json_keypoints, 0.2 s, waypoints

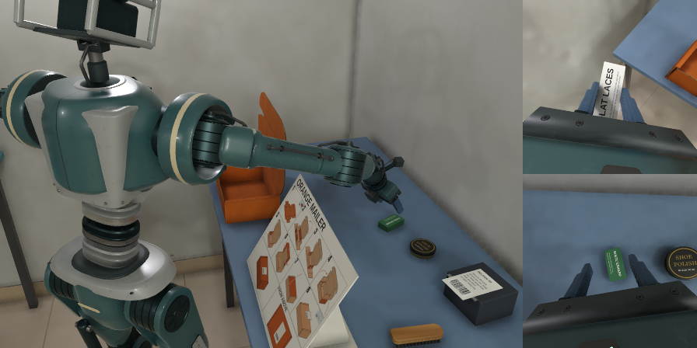R 618 -494 862, 51 -28 -81, -49 -87 -2, 66. L 568 330 992, 70 0 -71, -33 -89 -33, 38. Base. Camera -686 -723 1649, 79 40 -47, 44 -90 -2
{"right": {"points": [556.9, -461.0, 959.4, 639.4, -456.9, 862.4, 597.1, -531.3, 861.1]}, "left": {"points": [483.4, 329.3, 1077.1, 558.4, 303.9, 982.3, 577.3, 355.6, 1001.3]}, "base": [0.0, 0.0, 0.000]}

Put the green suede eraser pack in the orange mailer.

{"right": {"points": [560.0, -463.5, 937.4, 642.5, -458.7, 840.4, 600.8, -533.5, 839.1]}, "left": {"points": [483.5, 329.3, 1077.2, 559.3, 306.4, 983.3, 576.4, 353.0, 1000.5]}, "base": [0.1, 0.1, 0.000]}
